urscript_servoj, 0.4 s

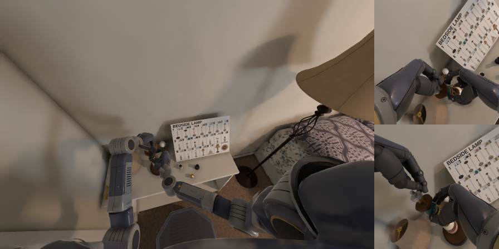R joints -24 5 -31 69 -76 -41 167, 475 97 223, 58 70 -42, 77 -64 0, 33, tips 14 20 125, 23 68 126, 6 68 125, -10 41 66, -21 40 59. L joints -23 12 15 101 9 -76 -18, 484 96 291, 1 0 -100, -90 43 -1, 0, tips 14 -53 116, 23 -45 123, 3 -54 122, -10 -41 57, -21 -41 52. Torso joints 785. Base. Camera 108 -18 902, 62 -15 -77, -23 -97 0
servoj([-0.4201, 0.0819, -0.5358, 1.2083, -1.3321, -0.7199, 2.9229]) # right
rq_move(167) # right
set_thumb([0.014, 0.020, 0.125]) # right
set_index([0.023, 0.068, 0.126]) # right
set_middle([0.006, 0.068, 0.125]) # right
set_ring([-0.010, 0.041, 0.066]) # right
set_little([-0.021, 0.040, 0.059]) # right
servoj([-0.3973, 0.2010, 0.2697, 1.7599, 0.1512, -1.3313, -0.3213]) # left
rq_move(255) # left
set_thumb([0.014, -0.053, 0.116]) # left
set_index([0.023, -0.045, 0.123]) # left
set_middle([0.003, -0.054, 0.122]) # left
set_ring([-0.010, -0.041, 0.057]) # left
set_little([-0.021, -0.041, 0.052]) # left
set_torso([0.785])
set_base([0.000, 0.000, 0.0000])

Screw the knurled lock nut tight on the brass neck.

servoj([-0.4205, 0.0870, -0.5349, 1.2035, -1.3304, -0.7249, 2.9247]) # right
rq_move(212) # right
set_thumb([0.016, 0.031, 0.123]) # right
servoj([-0.3578, 0.2162, 0.2790, 1.7407, 0.2398, -1.3635, -0.4733]) # left
set_thumb([0.015, -0.044, 0.125]) # left
set_index([0.023, -0.049, 0.125]) # left
set_middle([0.006, -0.059, 0.125]) # left
set_ring([-0.010, -0.040, 0.066]) # left
set_little([-0.021, -0.039, 0.060]) # left
